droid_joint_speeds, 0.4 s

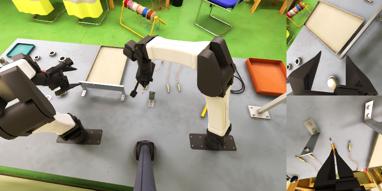R joints 51 28 82 63 104 63, 314 14 58, 25 -7 -97, 22 98 -1, 7. L joints -40 -18 136 44 54 73, 319 345 109, 56 -29 -77, -81 -38 -45, 75. Camera -92 3 630, 52 2 -85, 4 -100 0

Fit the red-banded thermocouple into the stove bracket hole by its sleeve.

[-0.26, -0.28, 0.20, -0.04, -0.08, -0.57, 1.00, 0.00, 0.00, 0.00, 0.00, 0.00, 0.00, 0.00]
